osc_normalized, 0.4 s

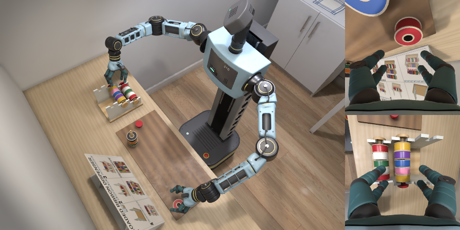R 545 -375 187, 25 31 -92, 97 0 26, 66, tips 19 -41 131, 19 41 131, -19 41 131, -19 -41 131. L 649 345 81, 52 -38 -76, 58 81 0, 72, tips 19 44 131, 19 -44 131, -19 -44 131, -19 44 131. Base. Camera 860 524 1333, -33 -40 -86, -81 59 4

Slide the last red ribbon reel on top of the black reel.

[0.000, 0.000, 0.000, 0.000, 0.000, 0.000, -0.18, 0.000, 0.000, 0.000, 0.000, 0.000, 0.000, 0.000, 0.000, 0.000, 0.000, 0.000, 0.000, 0.001, 0.033, -0.025, 0.000, 0.000, 0.000, -0.29, 0.000, 0.000, 0.000, 0.000, 0.000, 0.000, 0.000, 0.000, 0.000, 0.000, 0.000, 0.000, 0.000, 0.000, 0.000]
